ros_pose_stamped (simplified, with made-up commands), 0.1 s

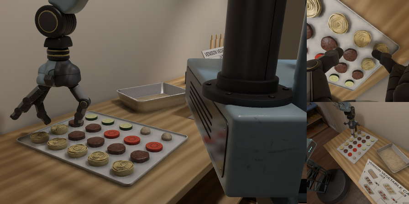R 449 557 91, 0 3 -100, 5 100 3, 68, tips 0 -47 176, 30 125 157, 0 44 178, -30 125 157. Camera -340 304 398, 95 -2 -31, -2 -100 2
pose: {position: {x: 0.4494, y: 0.5565, z: 0.0911}, orientation: {x: 0.024, y: 1.000, z: 0.014, w: 0.001}}
gripper: {position: 0.0681}
thumb: {thumb_x: 0.0000, thumb_y: -0.0469, thumb_z: 0.1758}
index: {index_x: 0.0303, index_y: 0.1247, index_z: 0.1568}
middle: {middle_x: 0.0000, middle_y: 0.0445, middle_z: 0.1780}
ring: {ring_x: -0.0303, ring_y: 0.1247, ring_z: 0.1568}

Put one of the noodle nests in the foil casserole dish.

pose: {position: {x: 0.4389, y: 0.5686, z: 0.0819}, orientation: {x: 0.029, y: 0.999, z: 0.019, w: 0.002}}
gripper: {position: 0.0683}
thumb: {thumb_x: 0.0000, thumb_y: -0.0470, thumb_z: 0.1759}
index: {index_x: 0.0303, index_y: 0.1240, index_z: 0.1567}
middle: {middle_x: 0.0000, middle_y: 0.0455, middle_z: 0.1780}
ring: {ring_x: -0.0303, ring_y: 0.1240, ring_z: 0.1567}
